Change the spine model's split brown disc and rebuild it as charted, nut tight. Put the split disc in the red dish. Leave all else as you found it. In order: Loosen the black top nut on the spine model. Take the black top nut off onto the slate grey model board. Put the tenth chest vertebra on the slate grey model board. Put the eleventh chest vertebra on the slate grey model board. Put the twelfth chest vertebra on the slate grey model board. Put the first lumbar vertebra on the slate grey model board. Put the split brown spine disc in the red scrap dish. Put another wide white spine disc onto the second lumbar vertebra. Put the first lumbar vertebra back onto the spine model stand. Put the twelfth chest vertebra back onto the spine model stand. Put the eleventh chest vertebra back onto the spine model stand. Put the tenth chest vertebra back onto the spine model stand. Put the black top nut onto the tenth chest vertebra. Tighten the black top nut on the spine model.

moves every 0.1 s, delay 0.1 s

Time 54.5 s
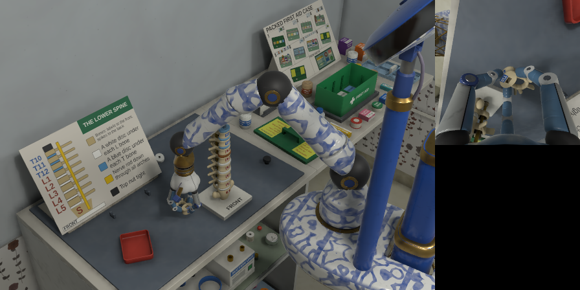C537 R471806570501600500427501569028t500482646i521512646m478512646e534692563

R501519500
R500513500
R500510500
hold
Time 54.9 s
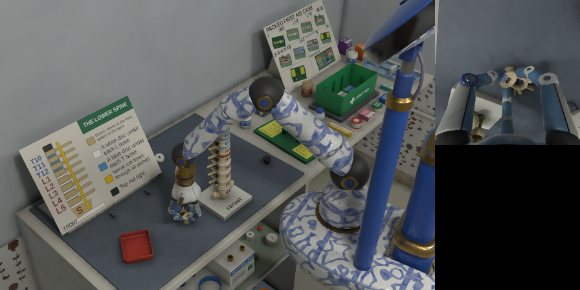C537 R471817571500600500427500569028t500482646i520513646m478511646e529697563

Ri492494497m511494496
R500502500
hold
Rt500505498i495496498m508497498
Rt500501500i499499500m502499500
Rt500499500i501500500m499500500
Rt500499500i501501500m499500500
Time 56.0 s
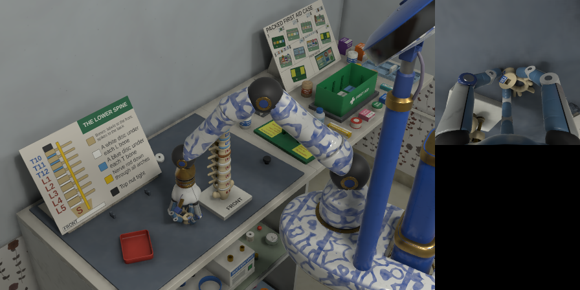C537 R471817571500600500427500569034t500479646i522514646m475512647e529697563

Rt500491500i505502500m496504500
Rm500501500
R500495500m501500500
R500483500t500499500
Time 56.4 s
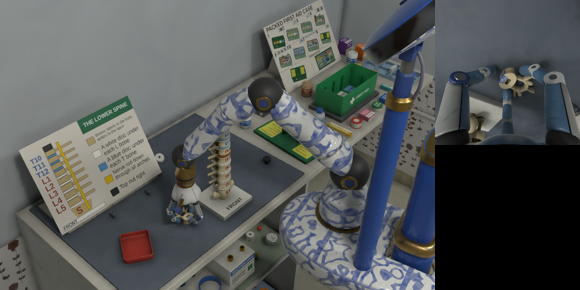C537 R471817571500600500427500569050t500468647i528516646m470516647e529697563

R500470500t500499500i501500500
R500458500
R500449501
R500445501
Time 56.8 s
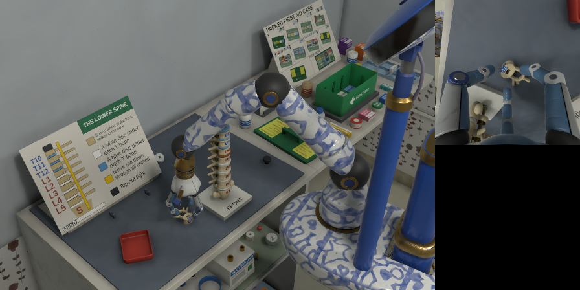C537 R471809570500600500427500569050t500467647i529516646m471516647e534692562

R500445500
R500446500
R500446500
R500445500
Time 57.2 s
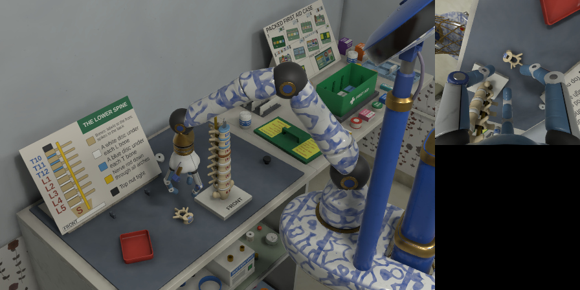C537 R471783571499600500427500569051t500467647i529516646m471516647e544684561

R499446500
R499446500
R501445501
R505446504
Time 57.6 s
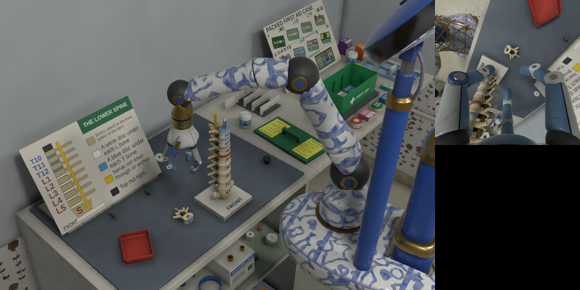C537 R471760571499600500427500569051t500467647i529516646m471516647e550680559

R510448508
R517453514
R525459520
R534469526
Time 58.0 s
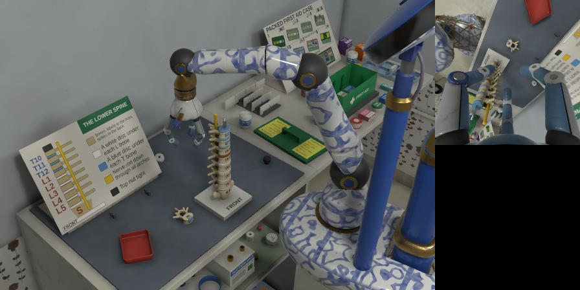C537 R475740573499600500427500568051t500467647i529516646m471516647e556677559

R539479529
R542489531
R541495531
R533499525
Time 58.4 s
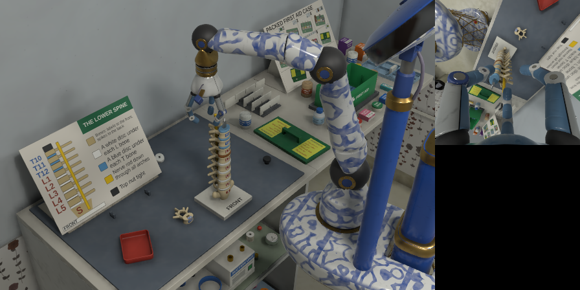C537 R491728586499600500427500568051t500467647i529516646m471516647e568673559

R523500518
R511500509
hold
R500500500
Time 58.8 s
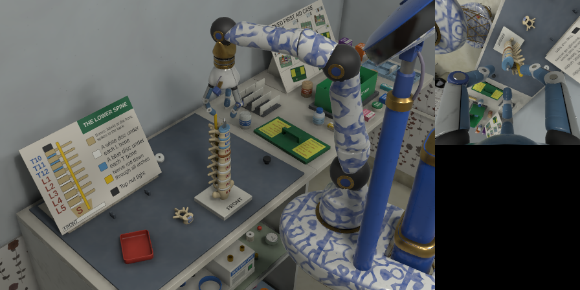C537 R501728593499600500427500569051t500467647i529516646m471516647e575671559

hold
R501504500
R501516500
R500528500
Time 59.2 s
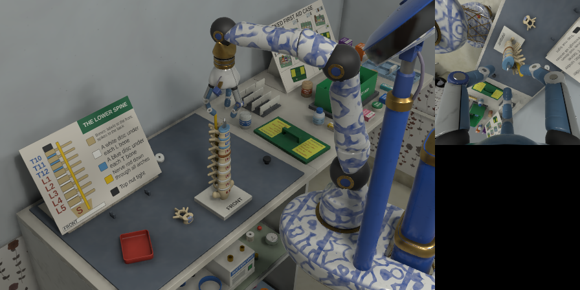C537 R502728594500600500427500569051t500467647i529516646m471516647e575671559

R500535500
R500535500t500504500i497499500m503498500
R500527500t500505500i496498500m504498500
R501518500t500505500m504498500
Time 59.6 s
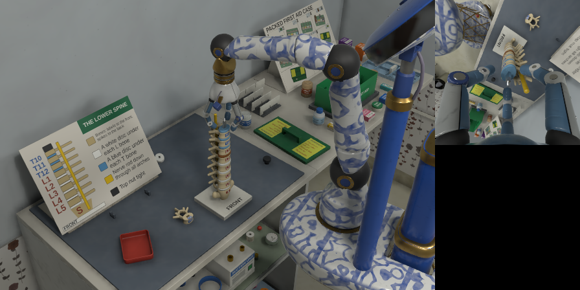C537 R502742594500600500427500569049t500468647i529516646m472516647e574671559

R501509500t500505500i496498500m504498500
Rt500505500i496498500m504498500
Rt500505500i496498500m504498500
Rt500505500i496498500m504498500
